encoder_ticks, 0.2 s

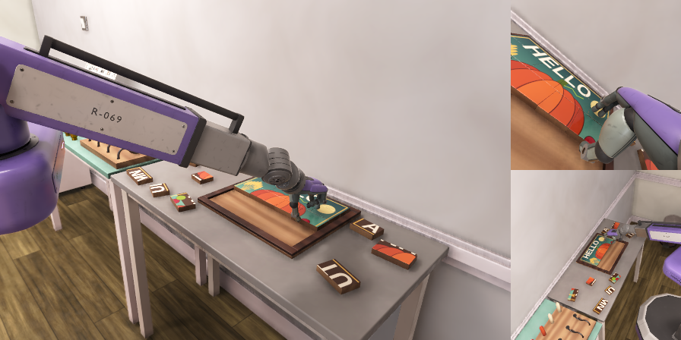R joints -3 65 89 39 -22 -49, 697 99 774, 19 7 -98, 91 36 20, 57, tips 15 11 122, 24 83 123, 6 83 123, -8 31 78, -18 32 70. Torso joints 692. Base. Camera 230 -632 1258, 36 84 -40, 92 -39 2
2010,2782,89,2492,1802,1488,57,15,11,122,24,83,123,6,83,123,-8,31,78,-18,32,70,692,0,0,2048

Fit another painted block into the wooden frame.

1988,2803,78,2430,1794,1562,57,15,11,122,24,83,123,6,84,123,-8,31,77,-18,32,70,692,0,0,2048
